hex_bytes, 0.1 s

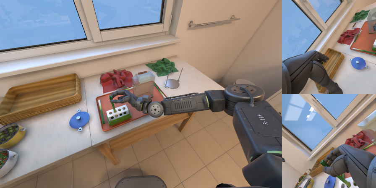R -129 358 303, -96 1 -27, -27 0 96, 9, tips 13 27 105, 20 49 105, 5 49 105, -8 36 47, -18 35 43. L -444 199 185, 0 100 0, 5 0 -100, 81, tips 13 10 103, 18 -89 104, 3 -90 105, -11 -90 102, -24 -88 86. Base. Head -3 47. Camera 533, 0 73 68, 100 0 0

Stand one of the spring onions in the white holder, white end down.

7F38017FE800800800FFF800800800800800800800800800800800800800800800800800800800800800000800800800800800800800800800800800800800800800800800800800800
